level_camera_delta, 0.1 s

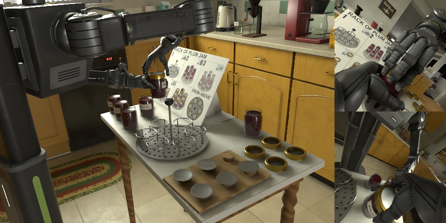R -62 313 1137, 0 100 0, -100 0 3, 73, tips 13 -3 104, 17 82 105, 3 83 105, -11 84 103, -23 82 89. L -53 356 1133, 68 17 -72, -73 3 -68, 57, tips 14 0 105, 17 -69 105, 3 -70 105, -11 -72 103, -24 -72 91. Base. Camera 532, -3 39 92, 100 7 0

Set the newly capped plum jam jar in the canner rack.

R500499500500500500492t500505500i500495500m500495500r500496500l500496502 L500499500500500500485t499461497i500526495m501513496r500507499l501507501 B500500500
